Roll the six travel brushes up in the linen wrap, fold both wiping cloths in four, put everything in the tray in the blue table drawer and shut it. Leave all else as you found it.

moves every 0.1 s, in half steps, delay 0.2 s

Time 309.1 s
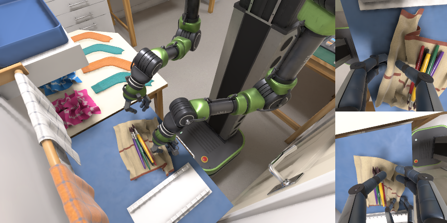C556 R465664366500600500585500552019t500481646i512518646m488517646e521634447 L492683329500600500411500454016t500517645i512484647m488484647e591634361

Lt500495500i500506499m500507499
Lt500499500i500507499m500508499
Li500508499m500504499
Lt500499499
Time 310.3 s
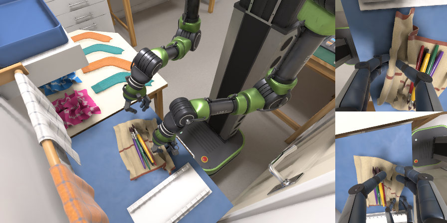C556 R465664366500600500585500552019t500481646i512518646m488517646e521634447 L492683329500600500411500454011t500517646i512490648m488489648e591634361

hold
L502502501
hold
hold
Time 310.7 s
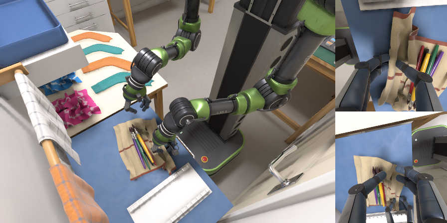C556 R465664366500600500585500552019t500481646i512518646m488517646e521634447 L492683329500600500411500454011t500517646i512489648m488489647e591634361

hold
hold
hold
R502498504 L502498501
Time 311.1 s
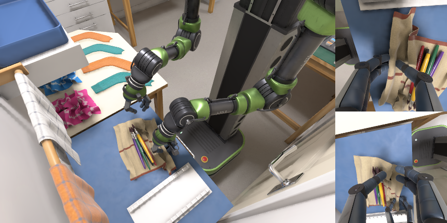C556 R465664366500600500585500552019t500481646i512518646m488517646e521634447 L492683329500600500411500454011t500517646i512489648m488489647e591634361

R501496508499498502500 L502494504502498497500
R502492518 L502486504503498495500
R503490524 L501478506506498492500
R503488527500498500500 L501474506506498487500i500509497
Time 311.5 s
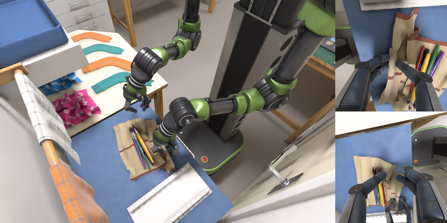C556 R465663368500600500585500553019t500481646i512518646m488517646e521634448 L493682329502600501412502453011t500517646i512490647m488489647e590634361

R503490527 L501474508509498484500
R502490521 L500476510511496481500m500503499
R504492515 L500480510512496479500m500503499
R504494512500498500500 L500484510513496478500
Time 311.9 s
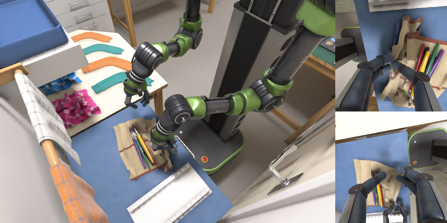C556 R465662372500600500585500553019t500481646i512518646m488517646e523634451 L493678330509599506413510453000t500509643i512497645m488495645e586634360

R505494511 L503488510513496478500
R504496508 L502488511513496478500
R505496506 L500488510513496478500
R505496506 L500488510513496478500
